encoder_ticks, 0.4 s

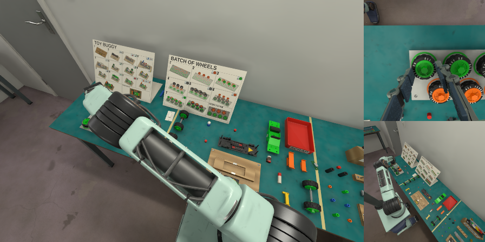R joints -78 71 -21 55 24 57 42, 269 612 60, 0 1 -100, -27 96 1, 47. Torso joints 401. Base. Camera -13 161 766, 53 20 -82, 35 -94 0
1160,2854,1810,2679,2322,2698,2525,47,401,0,0,2048

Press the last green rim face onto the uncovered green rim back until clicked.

1161,2849,1811,2684,2322,2697,2523,60,401,0,0,2048
